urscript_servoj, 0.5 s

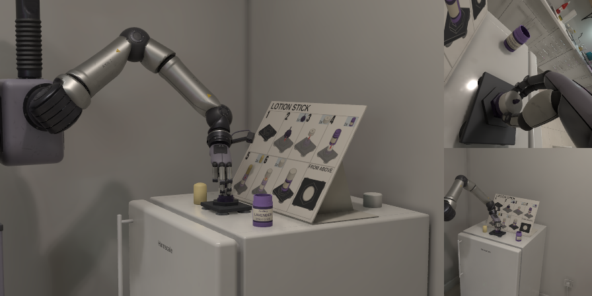R joints 131 -12 -28 99 -9 -49 113, 438 -341 52, 0 0 -100, -49 -87 0, 29, tips 9 18 104, 20 60 105, 5 59 105, -8 36 48. Torso joints 734. Base. Camera -403 -1760 320, 50 86 -10, 86 -51 0
servoj([2.2807, -0.2110, -0.4826, 1.7280, -0.1655, -0.8507, 1.9664])
rq_move(164)
set_thumb([0.009, 0.018, 0.104])
set_index([0.020, 0.060, 0.105])
set_middle([0.005, 0.059, 0.105])
set_ring([-0.008, 0.036, 0.048])
set_torso([0.734])
set_base([0.000, 0.000, 0.0000])

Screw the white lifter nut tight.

servoj([2.3342, -0.2161, -0.4913, 1.7360, -0.1701, -0.8851, 1.9361])
rq_move(144)
set_thumb([0.009, 0.014, 0.104])
set_index([0.021, 0.064, 0.105])
set_middle([0.005, 0.063, 0.105])
set_base([0.000, 0.000, 0.0001])
